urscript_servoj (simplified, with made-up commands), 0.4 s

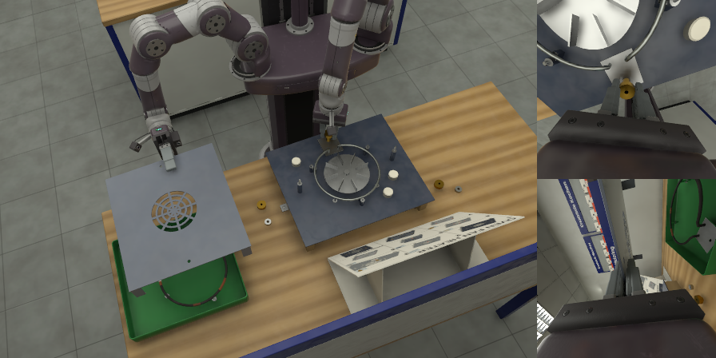R joints 76 35 44 94 -83 -92 -84, 358 -475 215, 99 12 6, 5 1 -100, 8. L joints -40 11 38 112 1 19 -167, 287 -2 111, 0 0 -100, -43 -90 0, 25. Torso joints 741. Base. Camera 1088 -286 1277, -51 5 -86, 22 97 -7
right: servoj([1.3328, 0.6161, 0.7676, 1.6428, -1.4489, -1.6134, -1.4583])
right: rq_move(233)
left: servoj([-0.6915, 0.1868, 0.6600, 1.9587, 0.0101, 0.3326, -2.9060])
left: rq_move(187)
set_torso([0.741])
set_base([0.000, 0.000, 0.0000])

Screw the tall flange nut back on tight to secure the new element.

right: servoj([1.3318, 0.6306, 0.7710, 1.6311, -1.4455, -1.6415, -1.4688])
right: rq_move(255)
left: servoj([-0.6914, 0.1904, 0.6594, 1.9591, 0.0098, 0.3311, -2.3587])
left: rq_move(146)
set_base([0.000, 0.000, 0.0002])
